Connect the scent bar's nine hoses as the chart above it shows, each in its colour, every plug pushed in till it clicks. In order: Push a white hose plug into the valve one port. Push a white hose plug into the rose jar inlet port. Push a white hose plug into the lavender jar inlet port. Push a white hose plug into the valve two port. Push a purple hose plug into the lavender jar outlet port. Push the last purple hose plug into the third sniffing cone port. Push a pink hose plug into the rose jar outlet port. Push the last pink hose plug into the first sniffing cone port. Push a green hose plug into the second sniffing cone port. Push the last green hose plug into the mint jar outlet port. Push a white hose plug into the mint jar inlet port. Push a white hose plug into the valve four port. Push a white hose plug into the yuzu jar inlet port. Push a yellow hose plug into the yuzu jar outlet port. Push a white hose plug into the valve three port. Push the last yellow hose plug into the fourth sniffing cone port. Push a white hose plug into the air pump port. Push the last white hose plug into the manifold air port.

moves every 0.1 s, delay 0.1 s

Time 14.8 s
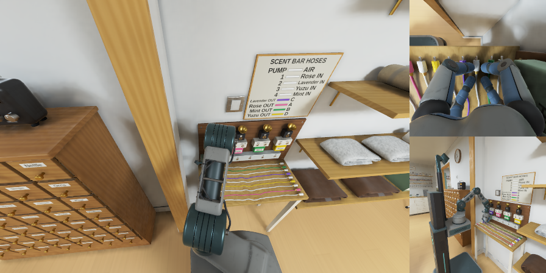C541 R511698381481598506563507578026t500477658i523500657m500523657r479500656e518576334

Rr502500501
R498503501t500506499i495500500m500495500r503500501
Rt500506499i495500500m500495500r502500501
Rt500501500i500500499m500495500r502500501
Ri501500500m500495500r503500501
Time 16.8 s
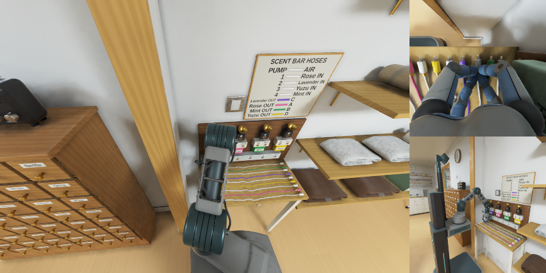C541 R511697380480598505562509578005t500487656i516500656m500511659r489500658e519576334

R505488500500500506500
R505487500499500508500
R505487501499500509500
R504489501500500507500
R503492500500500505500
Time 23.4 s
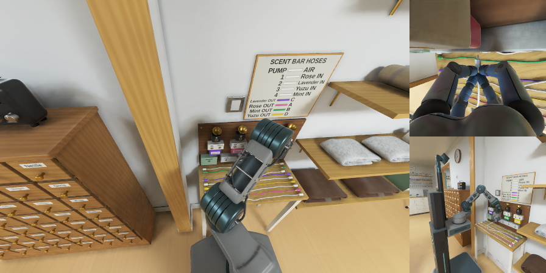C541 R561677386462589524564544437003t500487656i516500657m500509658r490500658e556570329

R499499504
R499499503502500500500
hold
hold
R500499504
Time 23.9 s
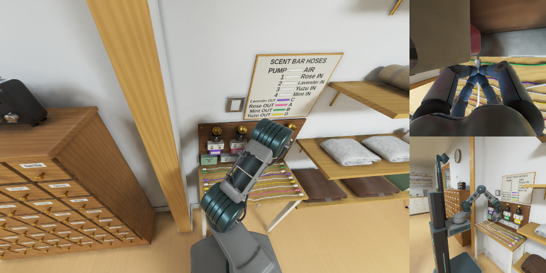C541 R561677387462589525564545438003t500486656i516500657m500509658r490500658e556571330

R500499506
R499499509
R498499512
R498499513
R498500514
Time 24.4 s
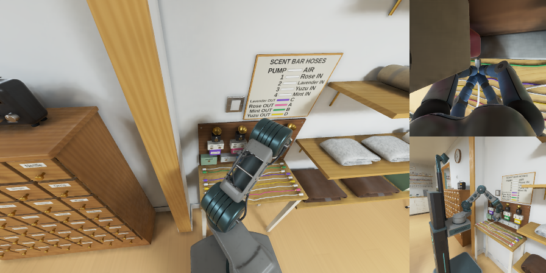C541 R561676389462589524564544437003t500487656i516500657m500509658r490500658e556571332

hold
hold
hold
R498501507
R499501504
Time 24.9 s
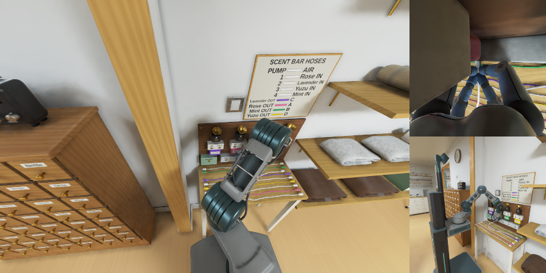C541 R561676390462589523564544437003t500487656i516500657m500509657r490500658e556572333

R499501500
R500501498
R500500498
R500500498
hold
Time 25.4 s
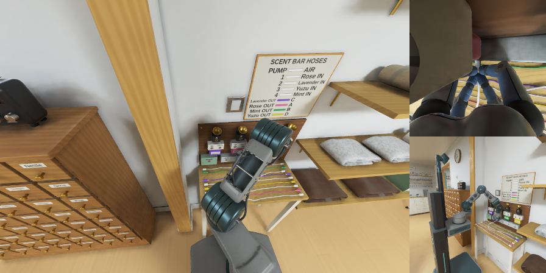C542 R561676389462589525564545438003t500486656i516500657m500509657r490500658e556571330

hold
hold
hold
hold
Rt500524484i464500473m500463469r537500469
Rt500509493i482500488m500484487r517500486
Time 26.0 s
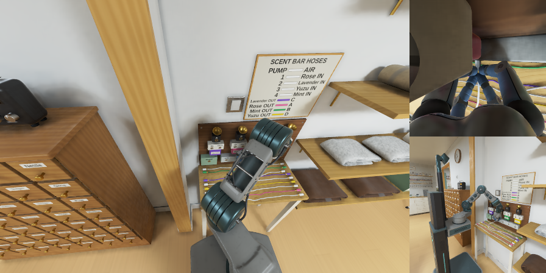C542 R561676389462589525564545438003t500486656i516500657m500509657r490500658e556571330

Rt500495500i502500499m500508498r494500498
Rt500491501i507500501m500514500r488500500
Rt500490502i509500502m500516501r487500500
Rt500494501m500511502r489500501
Ri503500501m500504501r496500501
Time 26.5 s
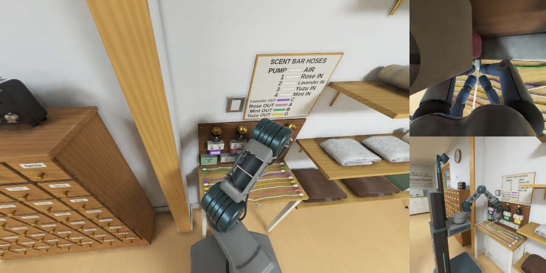C541 R561676389462589525564545438022t500478657i521500657m500520657r480500657e556571330

Rt500501500m500500501r500500501
R500500499m500499500r502500500
R501499497i499500500
R502497493m500499500e497498493
R502494488e494498489
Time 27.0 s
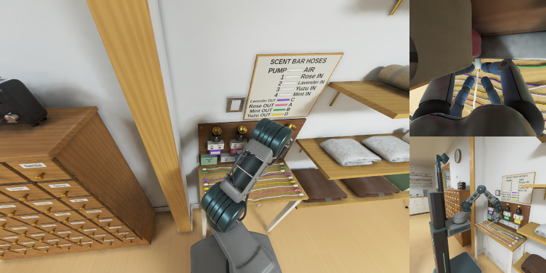C541 R561676388462589525564545438027t500477657i524500658m500524657r476500658e556571330

R503491482500500498500e492492486
R506489476500501497500
R510489475500503496500
R511489477501506495500
R512492482501510494500
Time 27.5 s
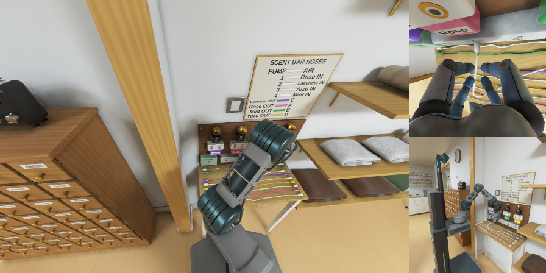C541 R564672378466590527564543437026t500477657i523500658m500523658r477500657e552566322

R514496489501513494500
R514499495501516494500
R514500498500517494500
R514500499500517494500
R515501500500518494500
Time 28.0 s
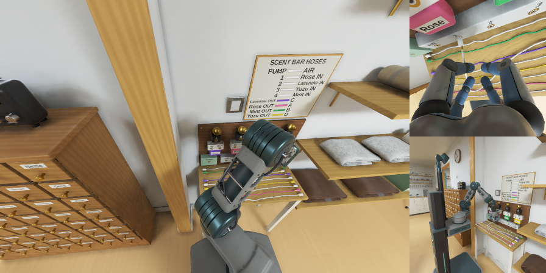C541 R572670373484592535551538423026t500477657i523500658m500523658r477500657e545561315

R516501501500518493500
R515501501499518493500
R515500502499518493500
R515500503499518493500
R515500503499518494500
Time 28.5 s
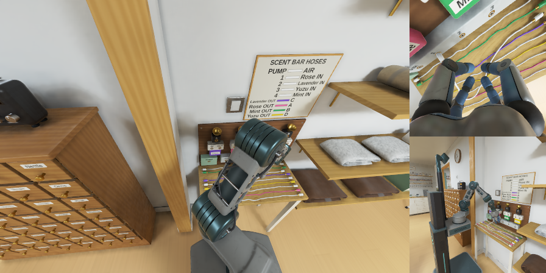C541 R581671373506593536528533410026t500477657i523500658m500523658r477500657e540560314

R516501504498518494500
R518502505497518494500
R520504506497517495500
R525509508497516497500e507514518
R530513509497515498500
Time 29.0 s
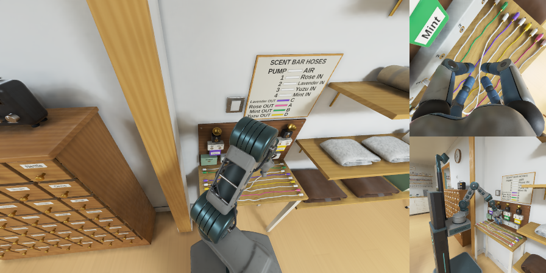C541 R591672375526593527500528404026t500477657i523500658m500523658r477500657e538562319

R533516511498514499500
R535518512498513500500
R537520512498513501500
R538520512499513501500
R538519512499513501500
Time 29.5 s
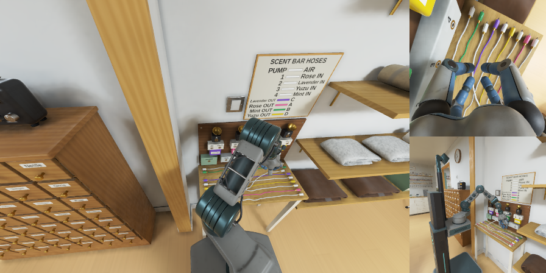C541 R608680381532594515475524406026t500477657i523500658m500523658r477500657e550571332

R538519512499513501500
R535518512499512500500
R531516510499511500500
R523511507500508500500
R515507505500505500500
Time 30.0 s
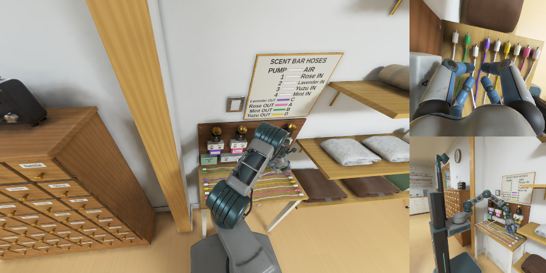C541 R627689387532595505454520414026t500477657i523500658m500523658r477500657e565585344

R507503503
R502501502
R501500500
hold
hold
R501502500501501501500
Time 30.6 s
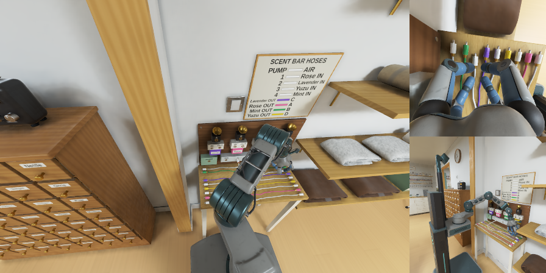C541 R631691388532595503450520416026t500477657i523500658m500523658r477500657e568588346

R502503501502502503500
R504506502504504505500
R504508503505504506500
R505510503505504507500
R505511503504504507500
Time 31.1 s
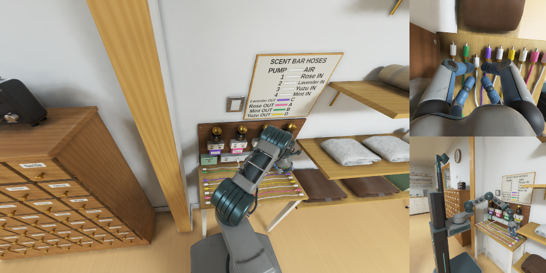C541 R632694389527596507445521419026t500477657i523500658m500523658r477500657e572589345

R504509502502503505500
R502507501501501504500
R501505500
R501505500500500502500
hold
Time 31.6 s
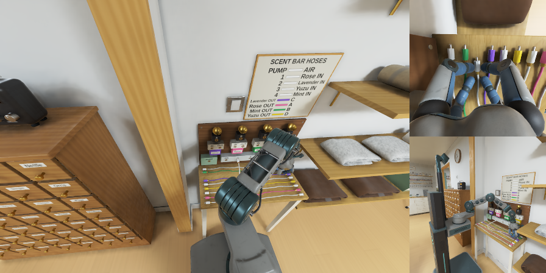C541 R634698390519598509440519422025t500477657i523500658m500522657r477500657e578592345

Rm500503501
Rm500503502
hold
Rm500504502
Rt500505500i495500500m500498502r505500500
Rm500498501
Rt500505500i495500500m500498501
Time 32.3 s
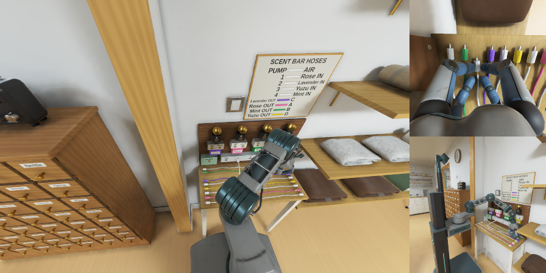C541 R634698390517598509439517422021t500480658i521500658m500520657r479500657e579592346

Rt500499500i495500500m500497501r505500500
Rt500499500i499500500r504500500
Rm500497501r504500500
Rm500497501r505500500
Rm500497501
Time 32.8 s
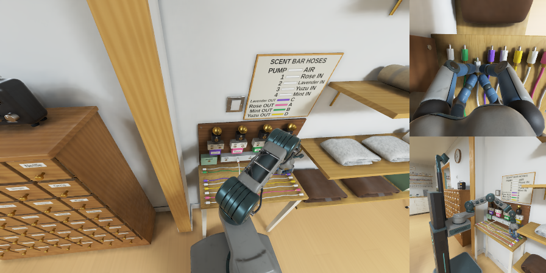C541 R634698390517598509439518423014t500481658i518500658m500514657r485500657e579593346

Rm500496501r505500500
Rm500496501r506500500
Rm500495500r507500500
Rm500499499r508500499
Rt500501499i498500499m500496498r506500497
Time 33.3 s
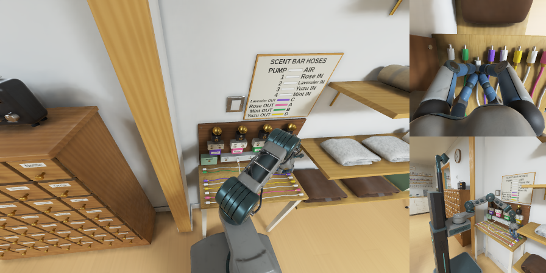C541 R634697390517598509439518422012t500481658i518500658m500512659r488500660e579592346

Rt500506497i491500496m500489494r512500493
hold
hold
Ri493500497m500489495r512500494
Rt500504499i492500496m500487494r513500493
R501503499i491500495m500486493r515500492
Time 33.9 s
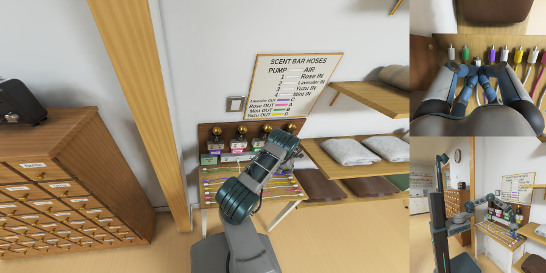C541 R634698391517598509439518422009t500484656i514500656m500512658r489500659e579592345

R500503499500500499500t500505498i490500495m500485492r516500491
R500501499500500498500t500506497i489500494m500484491r517500490
R499497499500500497500i487500494m500483491r518500490
R498493498500499495500t500507496i486500493m500481490r519500489
R495488498501497493500t500508496i485500492m500480489r520500488
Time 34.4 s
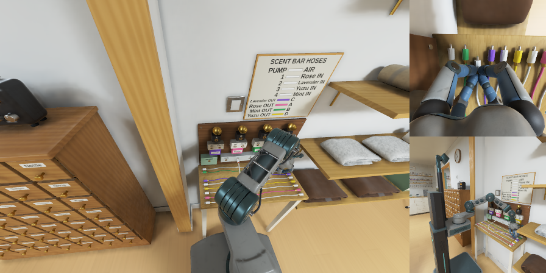C542 R634697390519598509440519423008t500484656i514500656m500512658r489500659e577592345

R495486498501496492500t500509495i484500491m500479488r522500487
R495486498501496492500t500510495i483500490m500478487r523500486
R496489498501497493500i482500489m500477486r524500485
R497493499501498495500t500511494i481500488m500476485r525500484
R498497500t500512493i479500487m500475484r526500483
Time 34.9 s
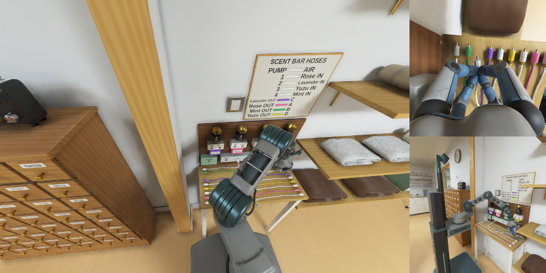C541 R632691389531594513448529420008t500485656i514500657m500511658r489500659e569586342

Rt500513493i478500487m500474483r527500482
R501499499
Rt500514492i476500485m500472481r529500480
hold
R499500500t500516491i474500483m500470479r531500478
